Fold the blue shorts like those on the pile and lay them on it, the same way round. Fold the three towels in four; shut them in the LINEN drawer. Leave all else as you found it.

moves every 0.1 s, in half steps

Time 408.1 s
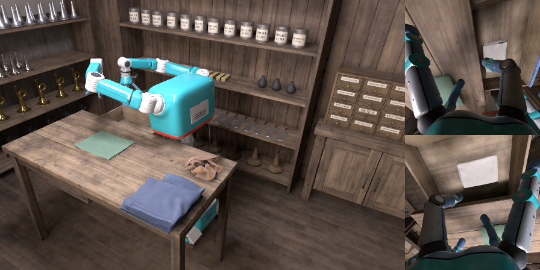C530 R377697726500600500510500400050t500468623i596500609m500532623r405500610e432660773 L337697713500600500491500600050t500531623i596500609m500468623r404500608e355648646

R499498499 B496508562
R499498499 B495510569
L501498499 B495512575
L500498497499498501500 B495515580
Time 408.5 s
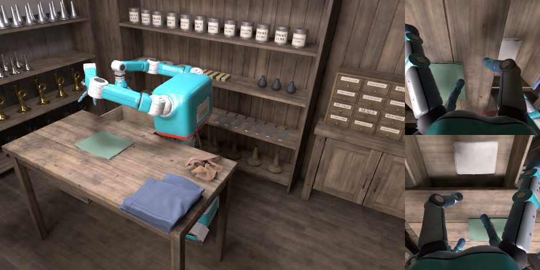C530 R373697707500600500529500404050t500468623i596500609m500532623r405500610e418660764 L336697686500600500471500596050t500531623i596500609m500468623r404500608e366648625

B495518583
L500498500500500500500 B496521584
B497524584
R499498499 L500498500 B497526583
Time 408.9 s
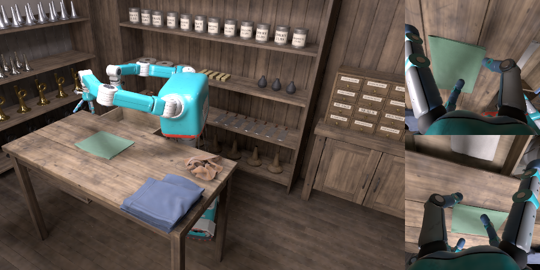C530 R372697684500600500550500413050t500468623i596500609m500532623r405500610e403660750 L341697655500600500450500586050t500531623i596500609m500468623r404500608e385648602

B499529579
B500532580
B502534568
B502537552
